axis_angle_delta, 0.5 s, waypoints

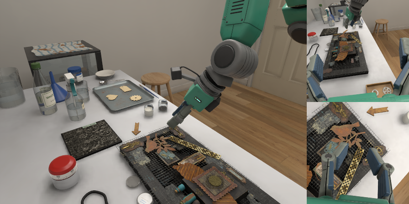R 506 -355 106, 32 -48 -81, -82 -58 2, 36. L 488 81 219, -11 -99 -10, -99 9 14, 116. Camera 806 15 409, -47 -75 -47, -84 54 -2

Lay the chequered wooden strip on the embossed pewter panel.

right position: -2.6 6.5 -1.9; rotation: -0.38 -0.29 -0.88 14.7
left position: -0.1 0.2 0.0; rotation: -0.47 -0.88 -0.06 0.1
